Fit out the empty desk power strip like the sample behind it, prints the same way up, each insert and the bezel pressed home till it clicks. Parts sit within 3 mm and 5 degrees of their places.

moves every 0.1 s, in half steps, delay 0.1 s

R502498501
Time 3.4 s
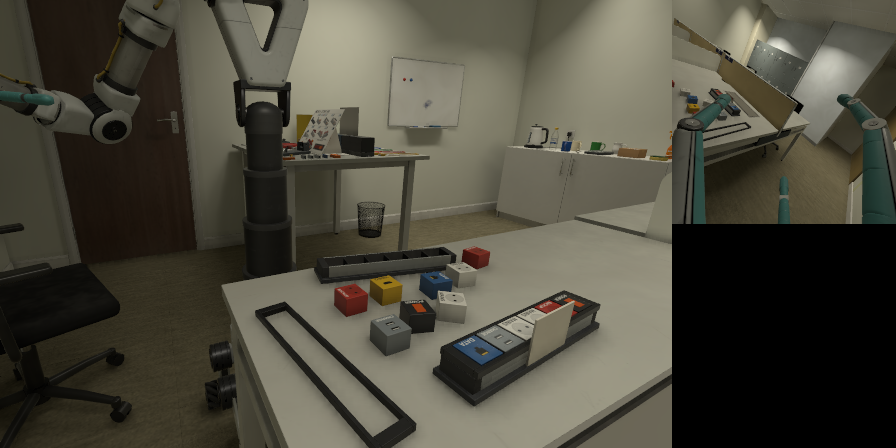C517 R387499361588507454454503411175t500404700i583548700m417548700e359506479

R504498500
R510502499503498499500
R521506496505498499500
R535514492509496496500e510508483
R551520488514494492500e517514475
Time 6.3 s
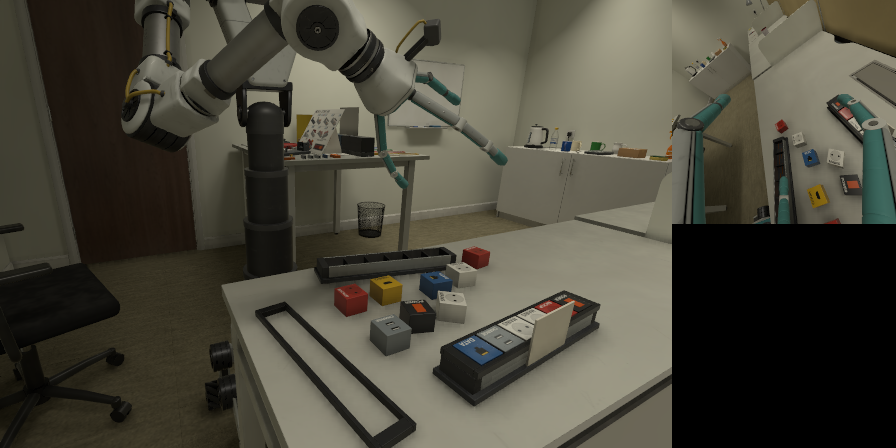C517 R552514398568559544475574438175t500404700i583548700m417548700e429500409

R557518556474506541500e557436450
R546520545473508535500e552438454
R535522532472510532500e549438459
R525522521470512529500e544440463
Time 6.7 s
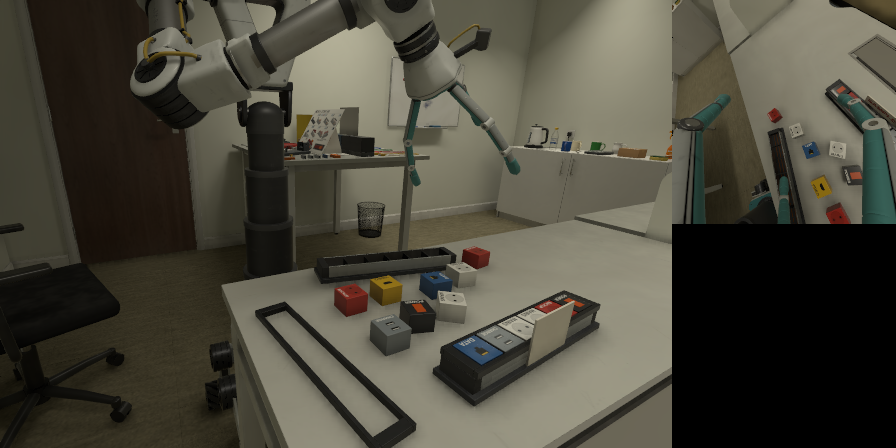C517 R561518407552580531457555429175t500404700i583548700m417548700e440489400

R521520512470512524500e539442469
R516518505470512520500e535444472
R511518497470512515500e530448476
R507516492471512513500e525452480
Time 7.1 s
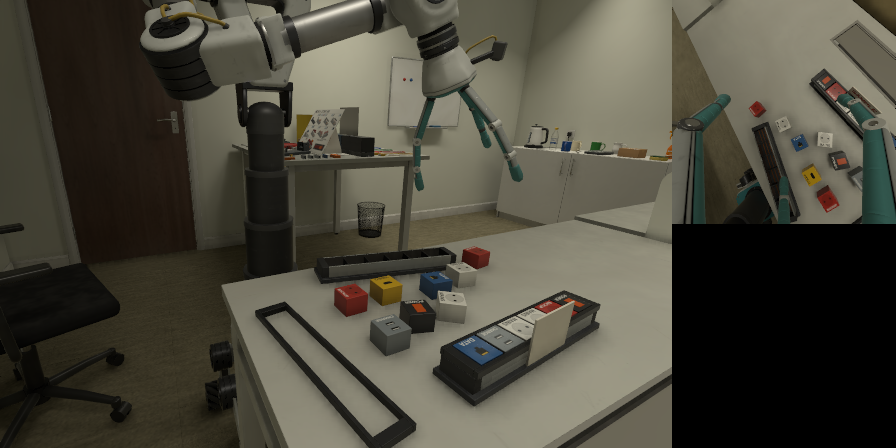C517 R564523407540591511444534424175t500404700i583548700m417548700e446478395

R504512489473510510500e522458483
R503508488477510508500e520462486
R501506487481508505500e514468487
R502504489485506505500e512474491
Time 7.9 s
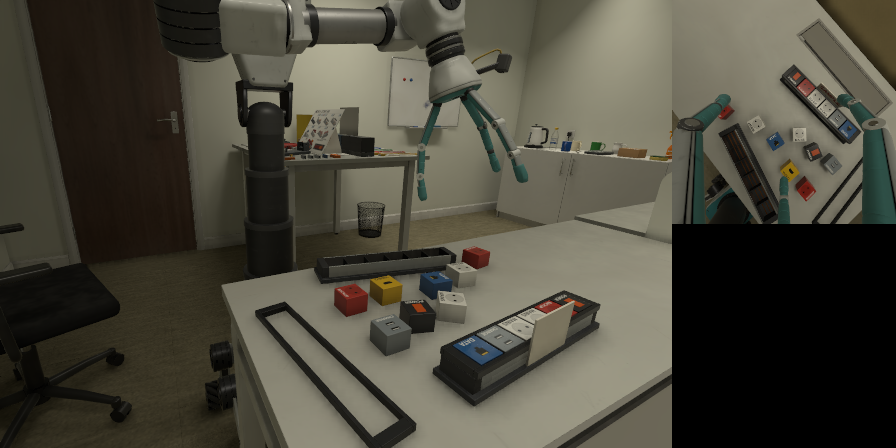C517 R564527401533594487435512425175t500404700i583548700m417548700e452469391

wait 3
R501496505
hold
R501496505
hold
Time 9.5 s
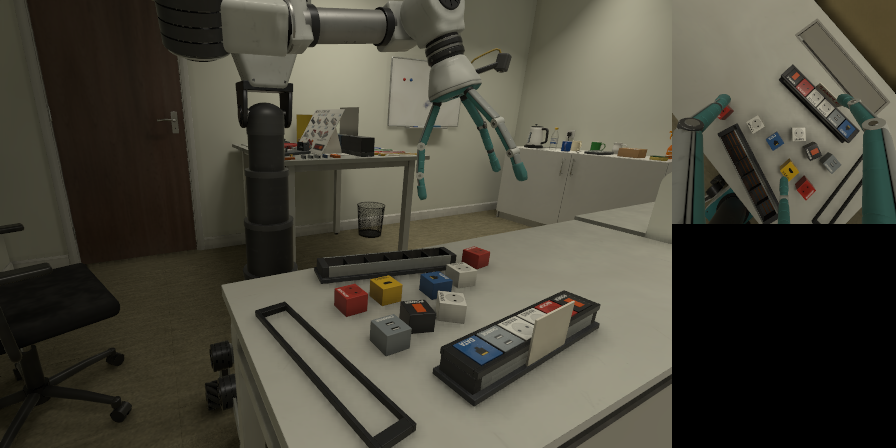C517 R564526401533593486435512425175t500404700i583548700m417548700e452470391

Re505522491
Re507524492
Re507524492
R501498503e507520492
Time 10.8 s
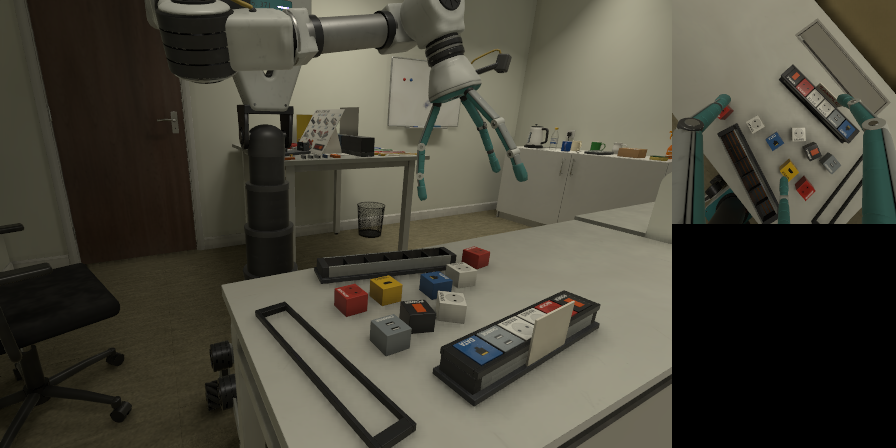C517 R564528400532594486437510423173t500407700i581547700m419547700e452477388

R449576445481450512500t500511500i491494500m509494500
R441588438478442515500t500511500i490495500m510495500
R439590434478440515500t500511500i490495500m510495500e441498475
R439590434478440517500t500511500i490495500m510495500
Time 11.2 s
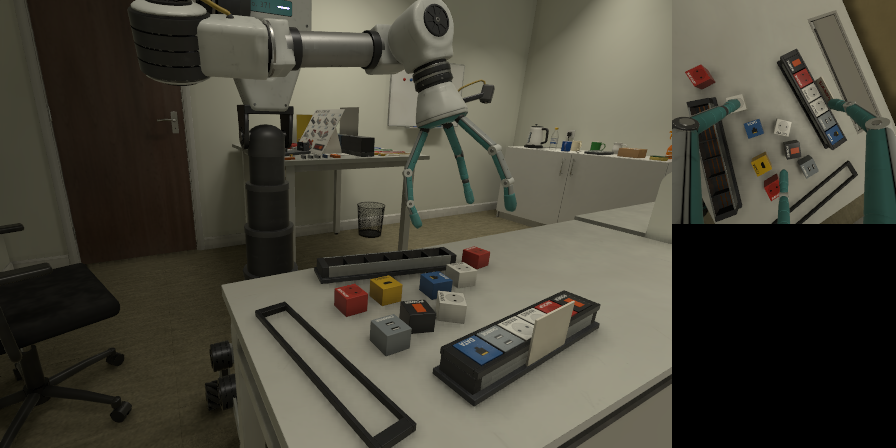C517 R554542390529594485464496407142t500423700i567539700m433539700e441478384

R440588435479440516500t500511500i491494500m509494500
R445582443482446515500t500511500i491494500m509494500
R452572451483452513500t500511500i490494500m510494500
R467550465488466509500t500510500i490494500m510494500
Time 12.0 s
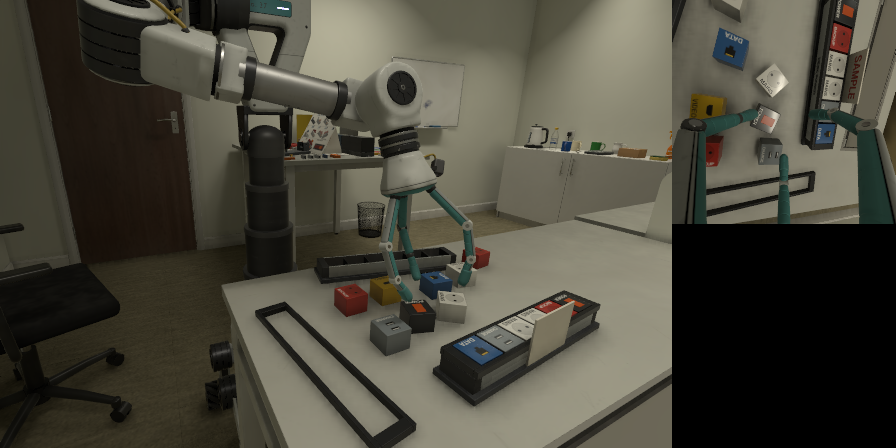C517 R539564374525595482514478403091t500447699i545526700m455526700e431479381

Rt500499500i502501500m498501500
R501498503
Rt500499500i488493500m512493500
Ri479488500m521488500
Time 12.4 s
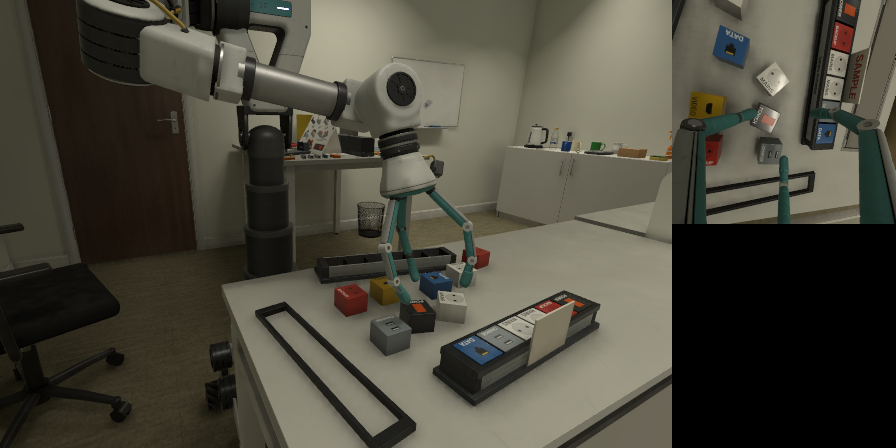C517 R539564374525595482514478403094t500446700i546527700m454526700e431478381

Ri480488500m521488500
Ri482490500m518490500
hold
hold
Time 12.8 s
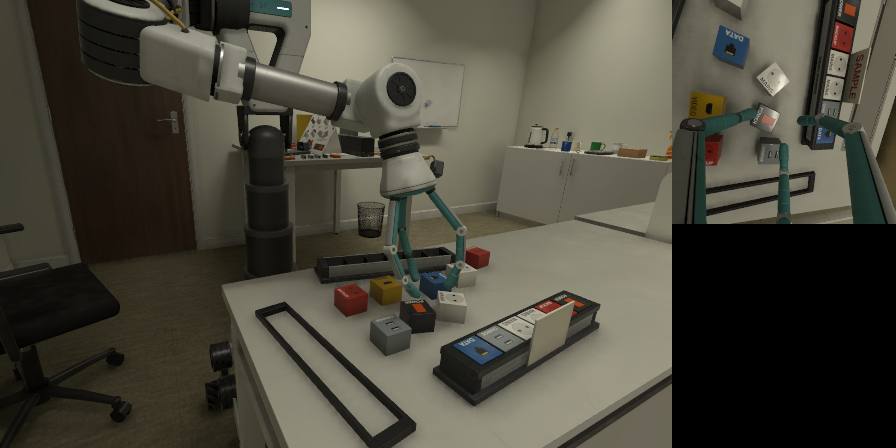C517 R539564374525595482514478403055t500446699i521512700m479512700e431479381

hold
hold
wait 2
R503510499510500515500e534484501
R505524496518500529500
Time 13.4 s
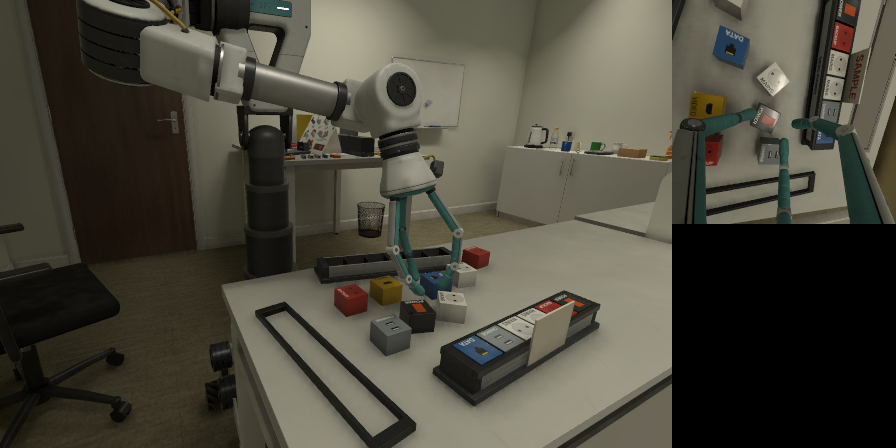C517 R539564374524595483514479403049t500446699i517510700m483510700e433478381

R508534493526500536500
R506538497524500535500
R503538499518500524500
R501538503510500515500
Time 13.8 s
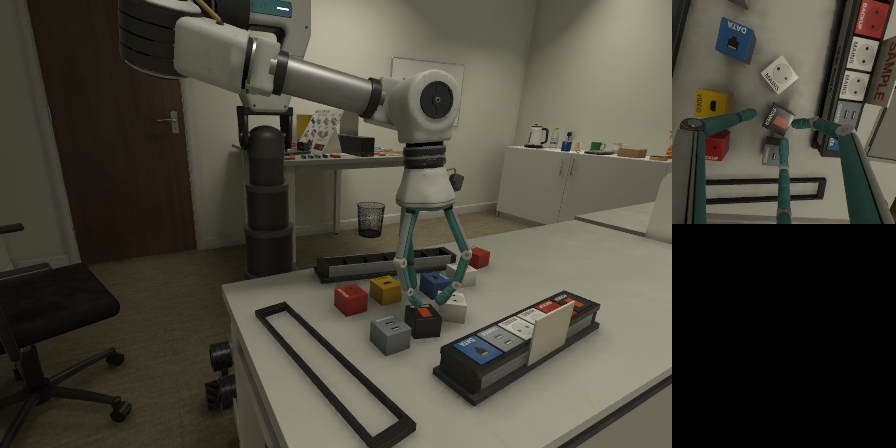C517 R539571373504600497517496401049t500446699i517510700m483510700e448476386

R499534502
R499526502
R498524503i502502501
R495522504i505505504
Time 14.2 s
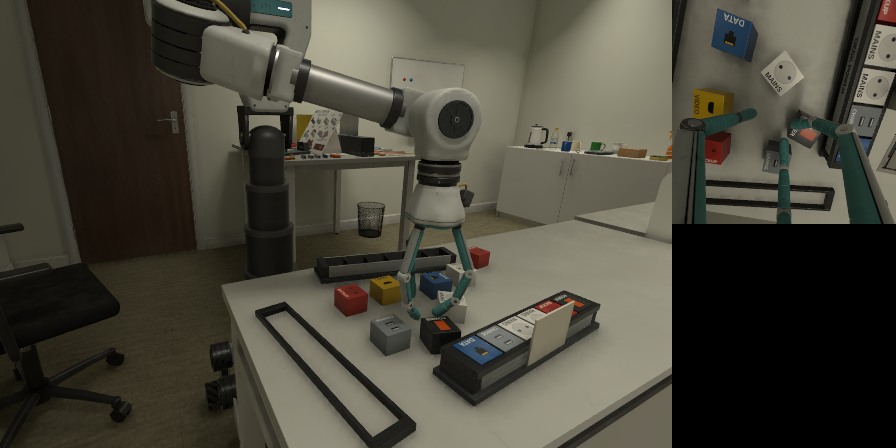C517 R539575374501600499517499401047t500446699i515505697m483510700e451478388

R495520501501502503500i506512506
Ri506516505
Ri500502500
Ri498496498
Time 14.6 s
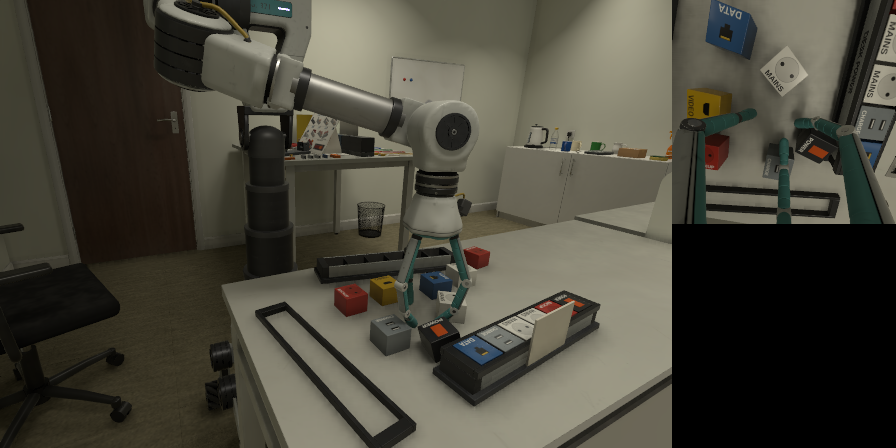C517 R538578374500600500516500401054t500446699i520517702m483510700e451480388

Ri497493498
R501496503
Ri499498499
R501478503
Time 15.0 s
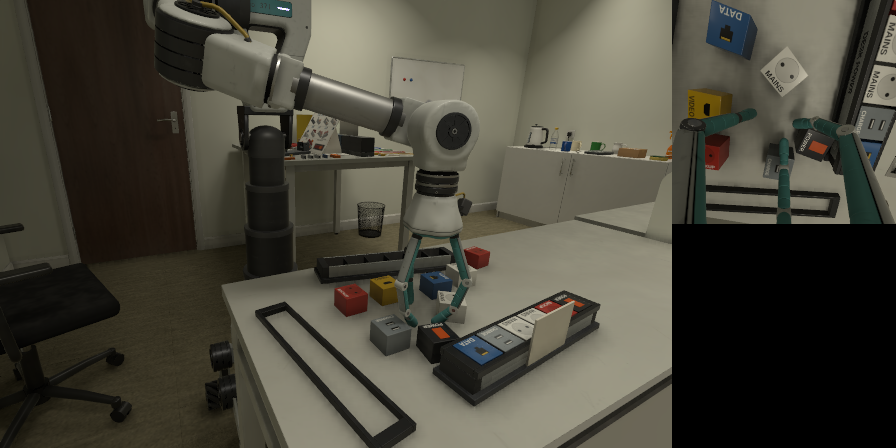C517 R538578374500600500516500401050t500446699i518511700m483510700e451479388

R501446503e493470484
R501422503e490458478
R501418503e487458479
R498434503495490493500e470470476
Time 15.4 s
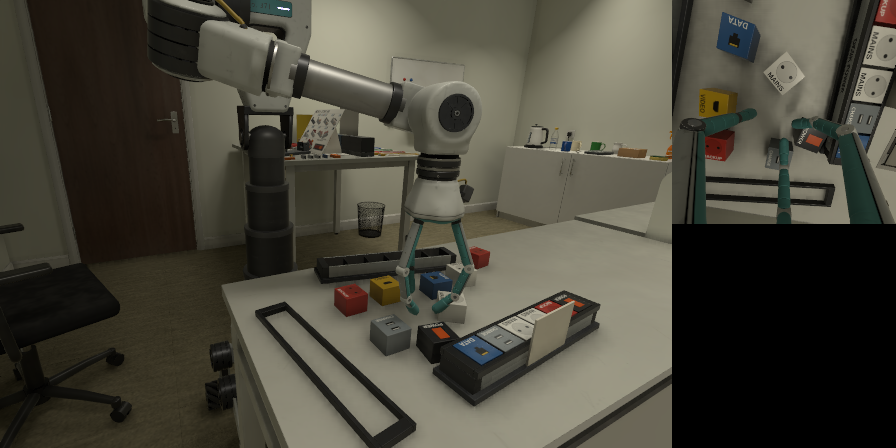C517 R538569374500600500516500401049t500446699i517510699m483510700e449473385

R497454501483472481500
R492474502472448472500
R492488502461422471500
R495496501456404479500e427490478
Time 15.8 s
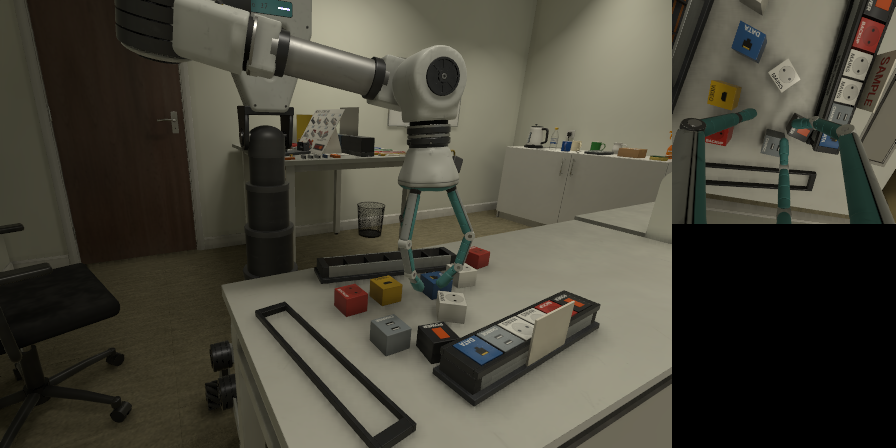C517 R538561373513599489536485408049t500446699i517510699m483510700e437471380

R497500501455396490500
R501500498458394501500e472466484
R502502497462396513500
R504498493465398521500
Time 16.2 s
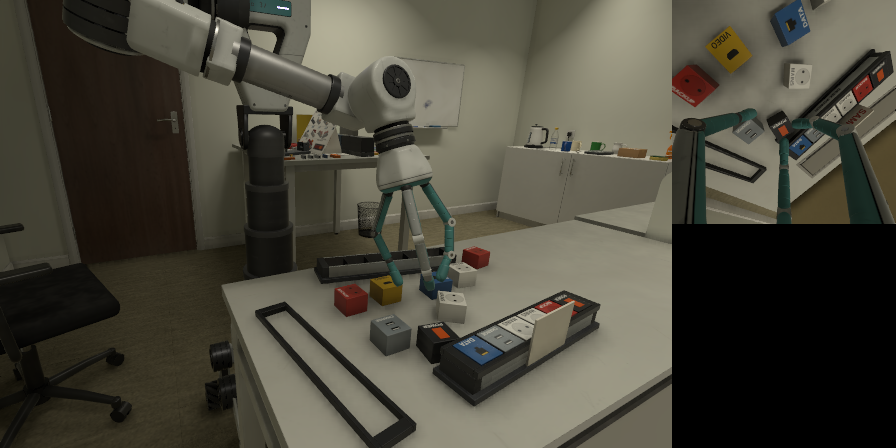C517 R539561372530593477581463454049t500446699i517510699m483510700e431466377

R504498493467398525500e519440490
R503498495466398527500e525440493
R501498494466398527500
R501498494466398527500
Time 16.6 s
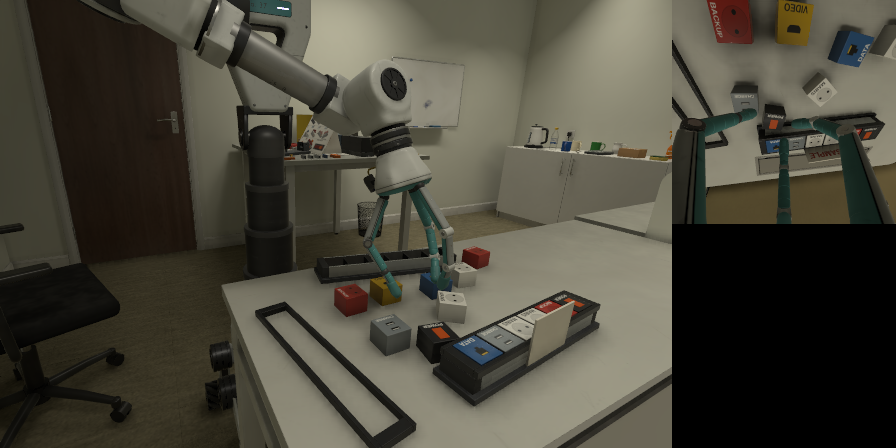C517 R539561370530592477594474520049t500446699i517510699m483510700e435456376

R502498492466398527500e530442501
R504498493466398527500e529448503
R502498492466398527500e515470502
R501500494468398528500e506494501
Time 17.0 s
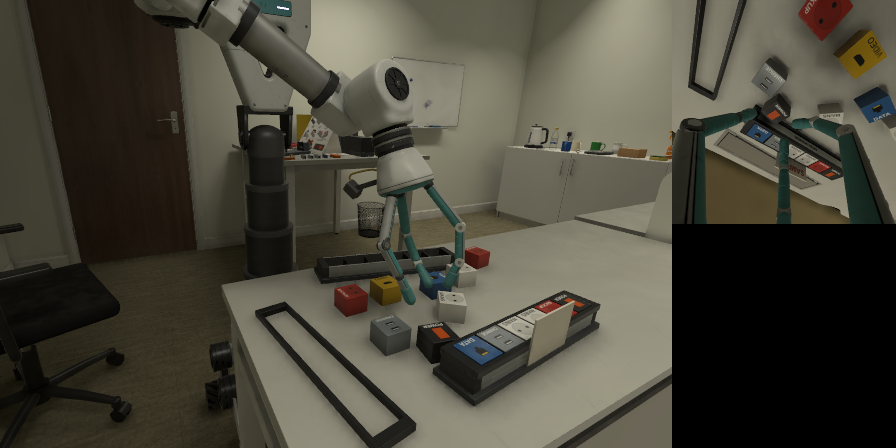C517 R540561368530592476565498576049t500446699i517510699m483510700e440447376

R502500492468398528500e502500501
R504502493472404528500e510498503
R505504496478414526500e516498505
R505506496484430523500e511504504
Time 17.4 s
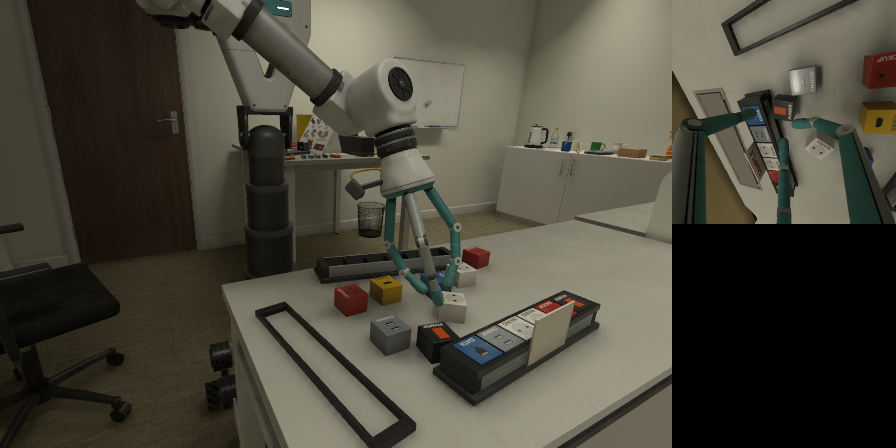C517 R540562367529593478507521597049t500446699i517510699m483510700e441447376

R504508498492452518500
R503506499496472511500
R502502501499488506500
hold
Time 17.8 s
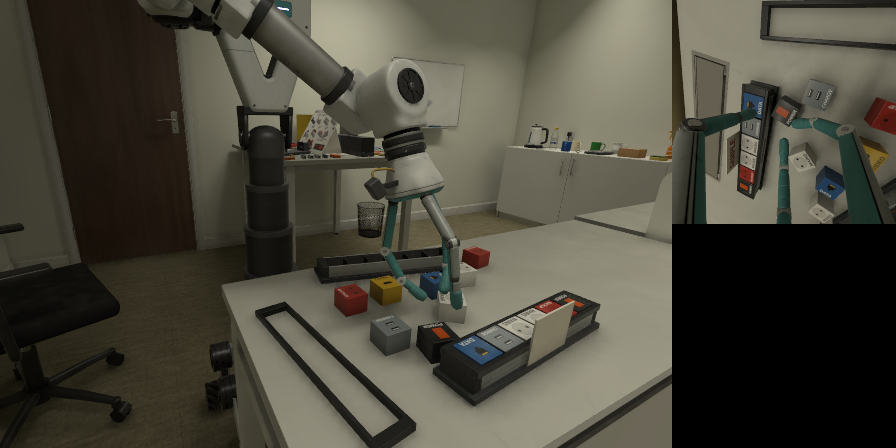C517 R540563366525595480477525594049t500446699i517510699m483510700e444447377

hold
hold
hold
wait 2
R503508506505500512500
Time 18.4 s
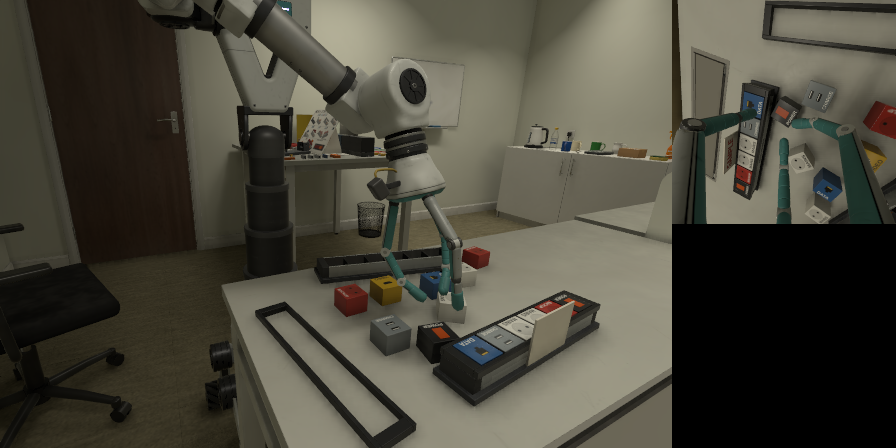C517 R540563366524595481476525594049t500446699i517510699m483510700e444447377

R505520507510500522500
R508530509514500531500
R507536508514500531500
R504538509512500523500
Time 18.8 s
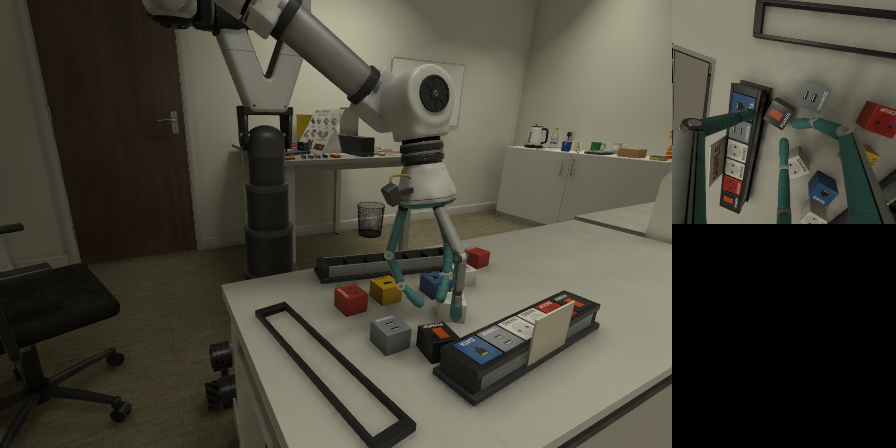C517 R540569367509599488473514595049t500446699i517510699m483510700e455449382

R501538505508500514500
R499534502
R499526502
R499516502
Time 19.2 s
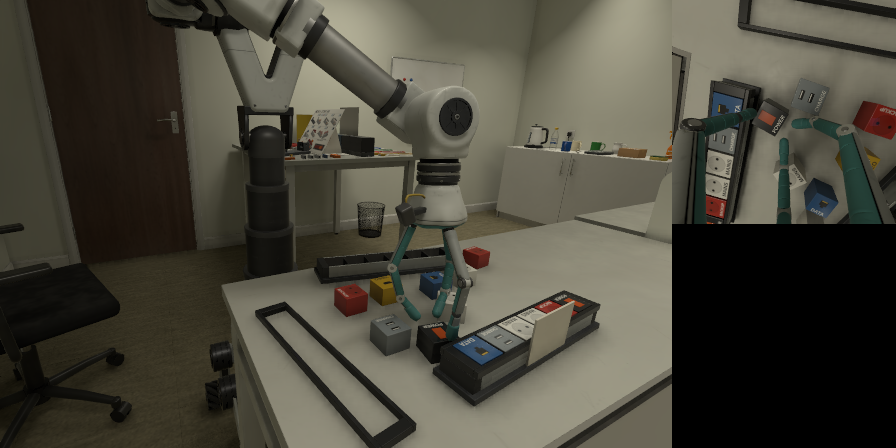C517 R540575368503600492472508596049t500446699i517510699m483510700e459455385

R501510503
R500504504
R499502509e505498503
R496498514
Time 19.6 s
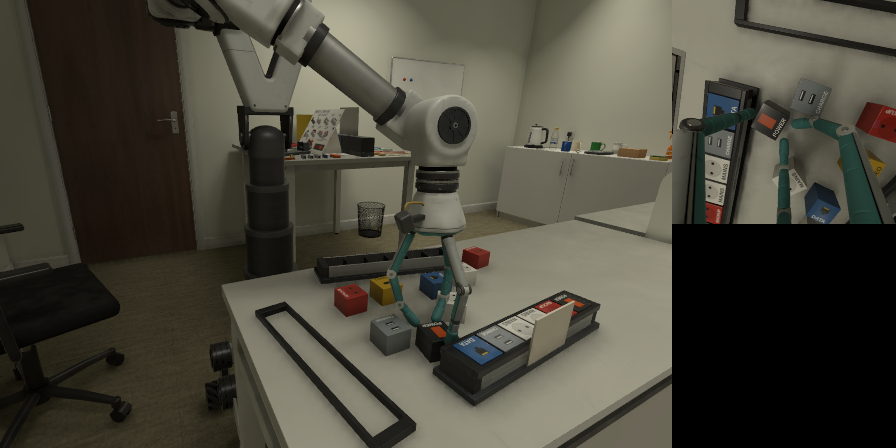C517 R540577368503600492472509596050t500446699i517510699m483510700e460456385

R495496520
R494498522
R494498522
R495498516
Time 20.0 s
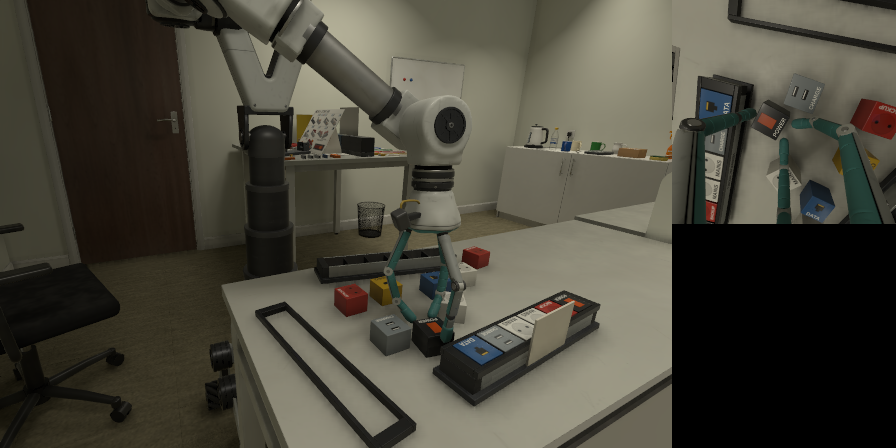C517 R539577372503600492472509596050t500446699i517510699m483510700e459455385

R498496511502500501500
R502494501505500503500
R503492495507500504500
hold
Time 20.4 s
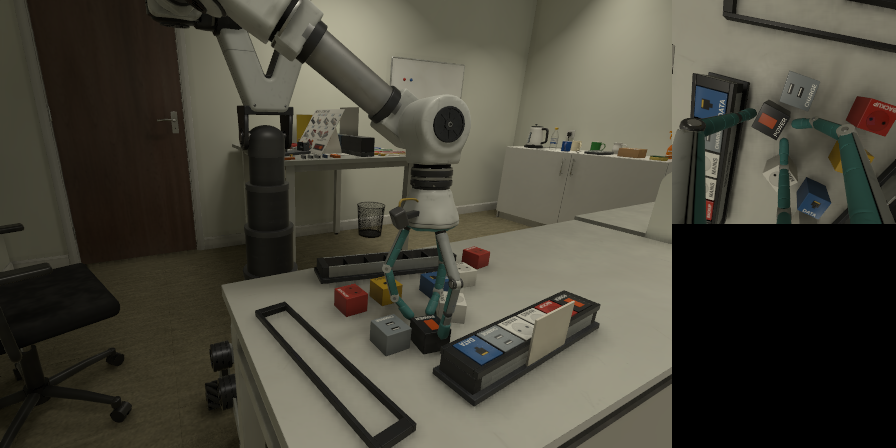C517 R538576372502600494472506596050t500446699i517510699m483510700e459455385

hold
hold
hold
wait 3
R500502500506498501500
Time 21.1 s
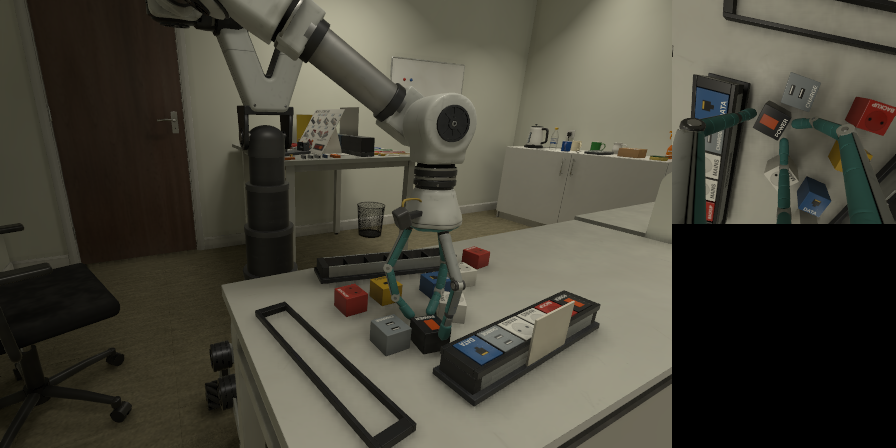C517 R539576372501600495472505596050t500446699i517510699m483510700e460455385

R501506498511498502500
R500508496511498502500
R502506497
hold
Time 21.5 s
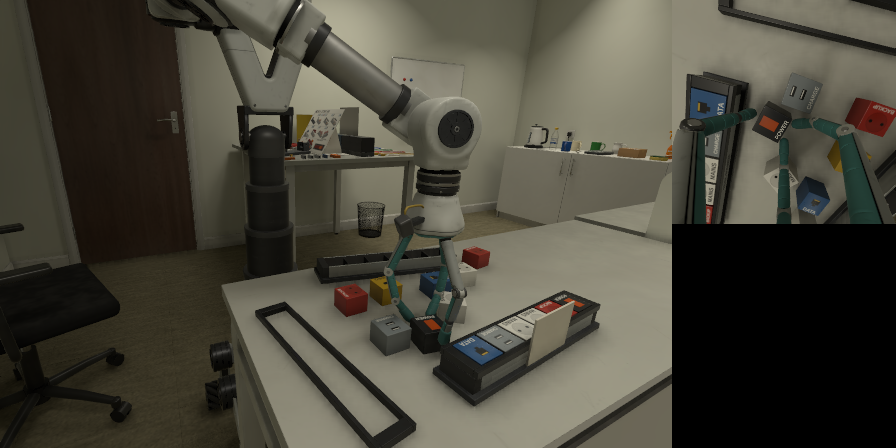C517 R539578371500600501471499596050t500446699i517510699m483510700e460458386

R502500501
hold
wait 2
Rt500511500
hold
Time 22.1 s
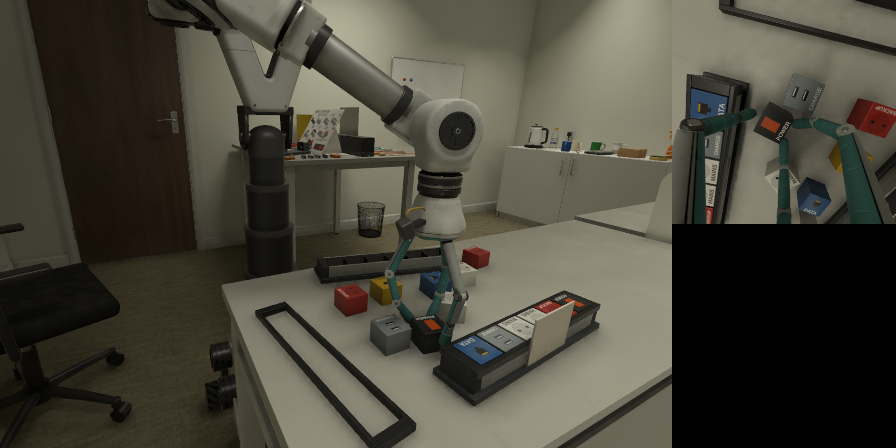C517 R539578371500600501471499596049t500446699i517510699m483510700e460458386

Rt500509500
Rt500505500
Rt500507500i500499500m500499499
Rt500509500i500498501m499498499
Rt500509500i499496501m499496499
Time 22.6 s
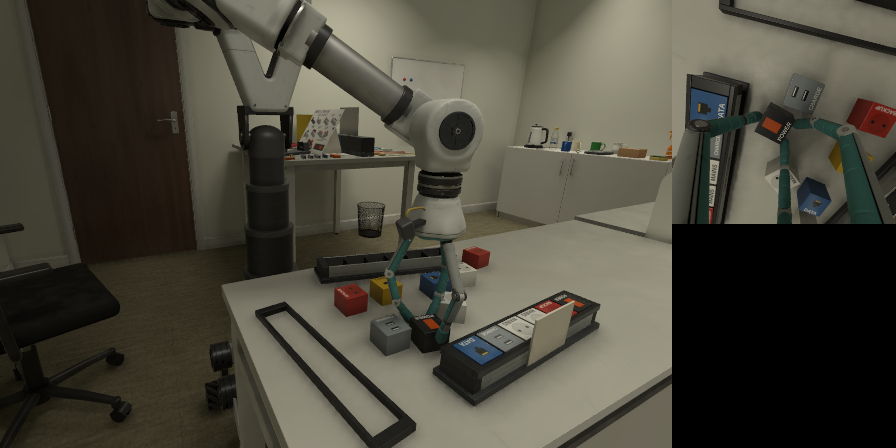C517 R539578371500600501471499596044t500457700i517512700m483512700e460458386

Rt500509499i499494500m500494499
Rt500508498i499492499m500492499
Ri499491497m501491499
hold
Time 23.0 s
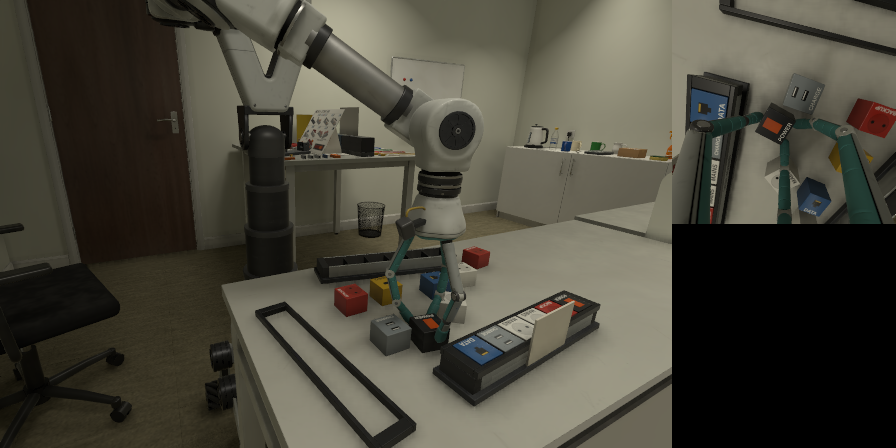C517 R539578371500600501471499596043t500457700i517511700m482511699e460458386

hold
hold
R501466503
R499434502e487454486
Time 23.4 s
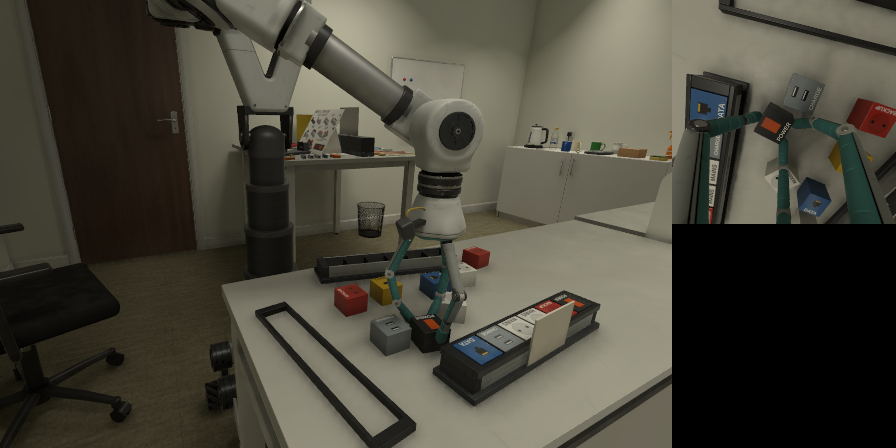C517 R539578371500600501471499596043t500456699i517509699m482509699e460458386

R499412502e487440483
R499414506497500498500e482440483
R503432532489500487500e466438478
R505454563480500475500
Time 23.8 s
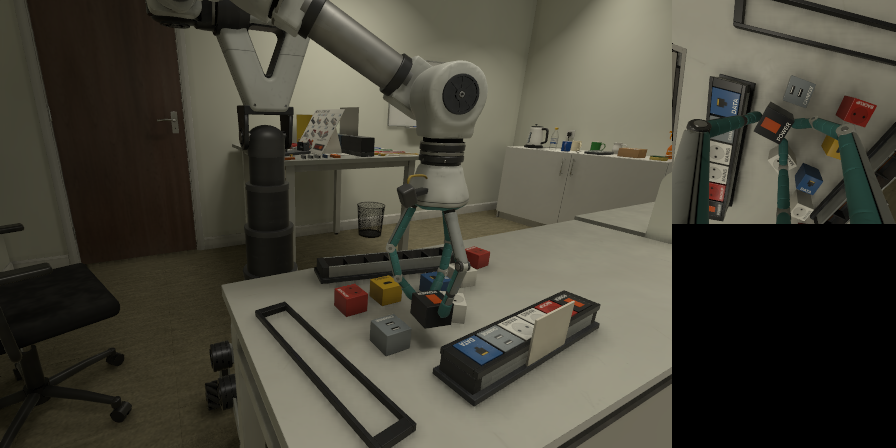C517 R539564372502600499471501596043t500456699i517509699m482509699e456446382

R509478609477500464500
R516496643480500458500
R528504664488500461500
R535504663495500469500
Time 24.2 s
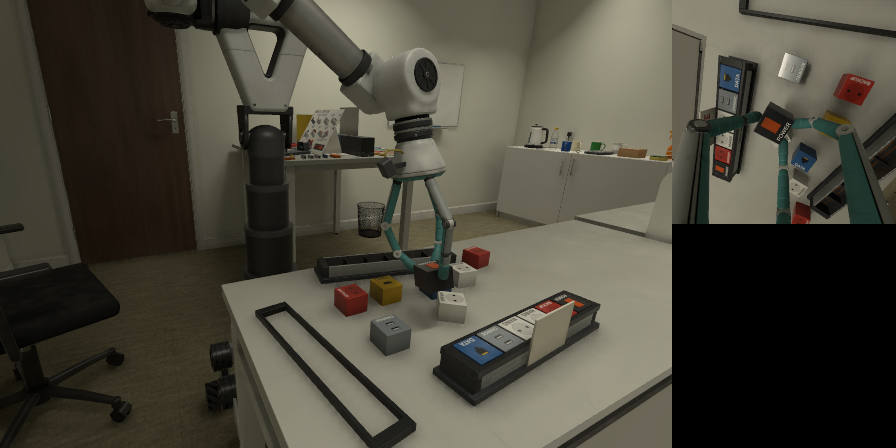C517 R542560390523596486473520594043t500456699i517509699m482509699e450443379

R541500656503500479500
R547498650506500490500
R554498649508500502500
R557502649506500517500
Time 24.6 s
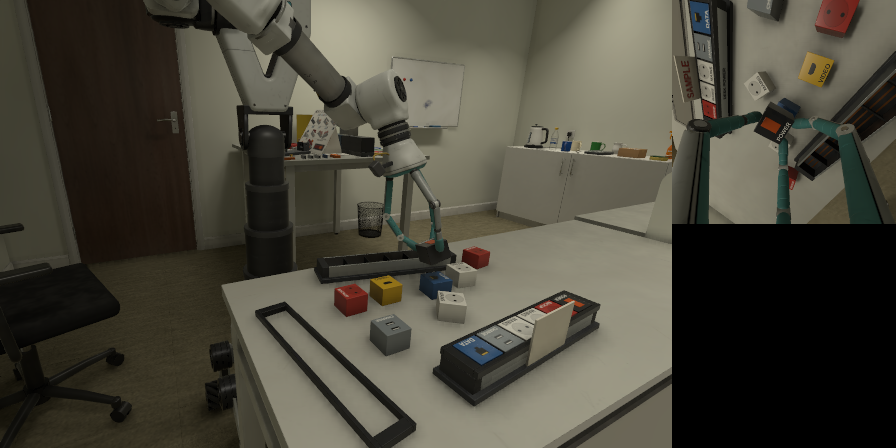C517 R550560418534593487476522594043t500456699i517509699m482509699e460452385

R563506638500502532500
R559508622496504544500e638524621
R545506586494504538500e599538601
R525504549495504529500e557538570
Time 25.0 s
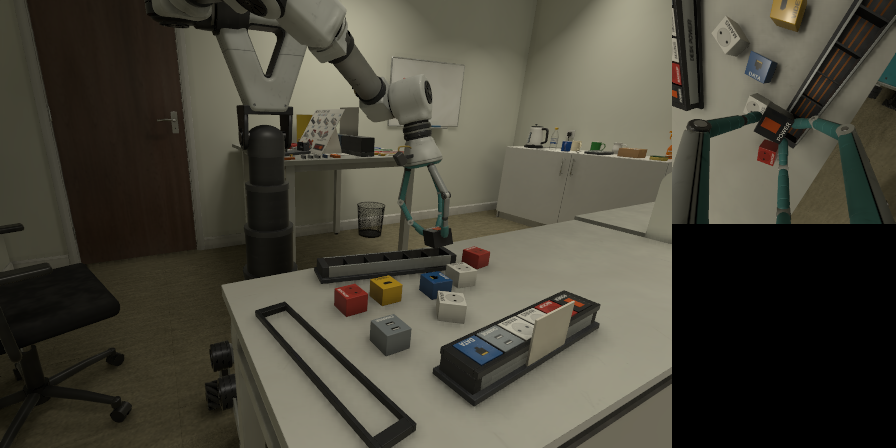C517 R560562441514598486474517595043t500456699i517509699m482509699e483456404

R512502519493502519500e533528547
R509502512495502516500e530528545
R518500520495498513500e520562549
R522500522495498513500e499624557
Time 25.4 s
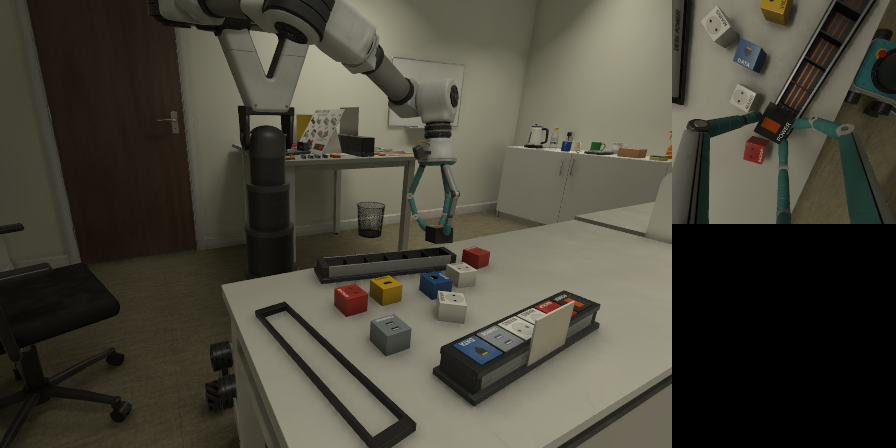C517 R562563445501599483473517595043t500456699i517509699m482509699e488462413

R507504511494502515500e484654564
R494506499496504511500e481614549
hold
hold
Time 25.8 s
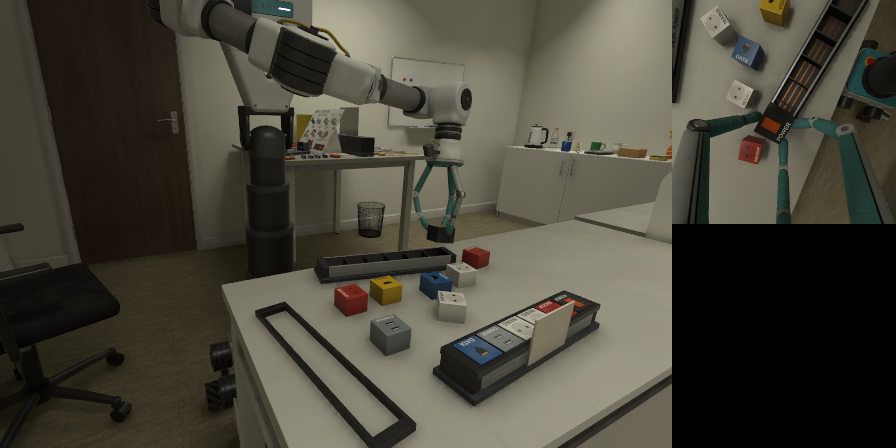C517 R563564447493598481472516595043t500456699i517509699m482509699e486482421

hold
hold
hold
hold
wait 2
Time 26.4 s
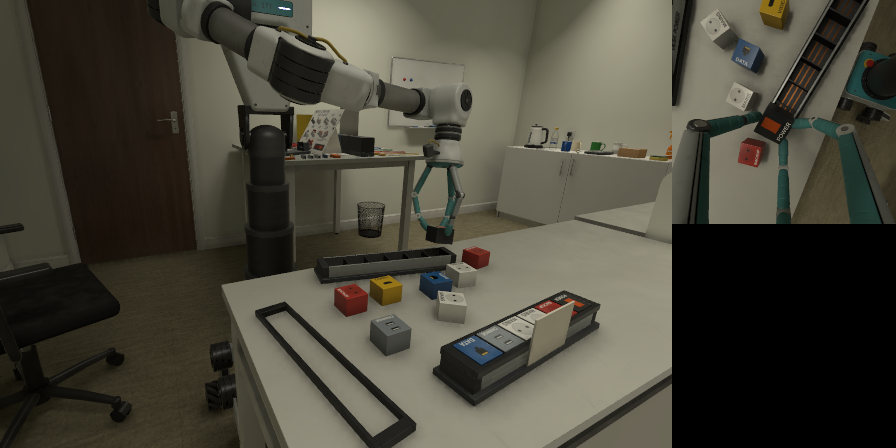C517 R563564447493598480472517594043t500456699i517509699m482509699e486483421

R497498501
hold
R497498501
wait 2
R495508501502500501500
R490518501503500499500
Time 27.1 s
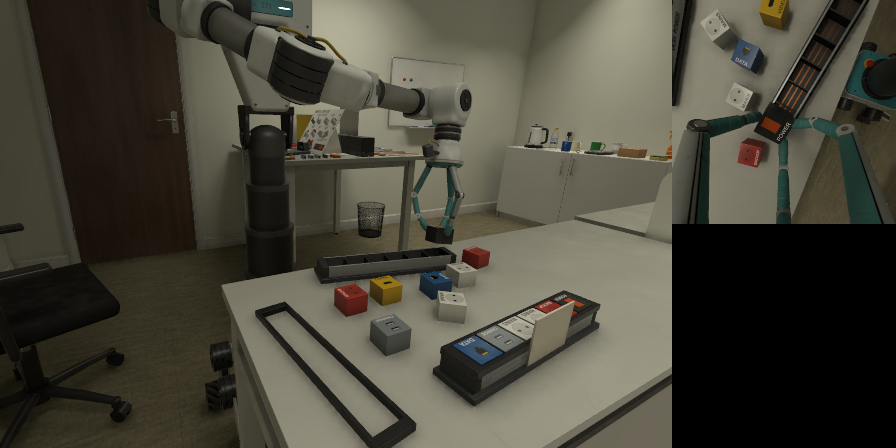C517 R563564447493598480472517594043t500456699i517509699m482509699e486483421

R490526501
R493526500
R495520504
R498512508502500501500
